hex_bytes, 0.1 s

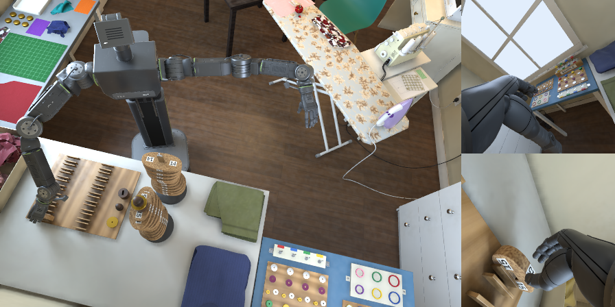R -814 1477 318, -48 87 10, -21 0 -98, 27, tips 12 20 105, 17 59 106, 4 59 106, -10 60 102, -23 61 92. L 417 1078 687, 7 95 -29, -23 30 92, 81, tips 13 10 103, 18 -89 104, 3 -90 105, -11 -90 102, -24 -88 86. Base. Camera 1569, 7 90 42, 100 -8 0

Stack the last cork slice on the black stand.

81E7FE84A800800800AA1800800800800800800800800800800800800800800800800800800800800800000800800800800800800800800800800800800800800800800800800
